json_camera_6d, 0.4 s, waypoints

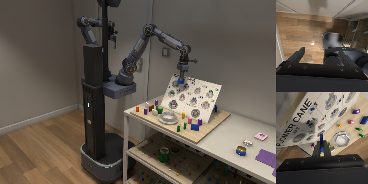R 332 -100 1641, -6 92 40, 12 40 -91, 9. L -280 -460 2198, -4 93 36, 75 27 -61, 110. Base. Camera 776, 4 -93 -36
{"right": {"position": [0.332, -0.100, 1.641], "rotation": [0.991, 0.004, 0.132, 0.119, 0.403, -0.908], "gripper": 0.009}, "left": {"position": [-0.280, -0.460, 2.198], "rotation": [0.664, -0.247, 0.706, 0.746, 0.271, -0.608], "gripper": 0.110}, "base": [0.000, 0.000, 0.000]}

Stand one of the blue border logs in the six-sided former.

{"right": {"position": [0.292, 0.021, 1.568], "rotation": [0.860, -0.150, 0.487, 0.507, 0.344, -0.790], "gripper": 0.006}, "left": {"position": [-0.281, -0.460, 2.198], "rotation": [0.664, -0.246, 0.706, 0.746, 0.271, -0.608], "gripper": 0.110}, "base": [0.000, 0.000, 0.000]}
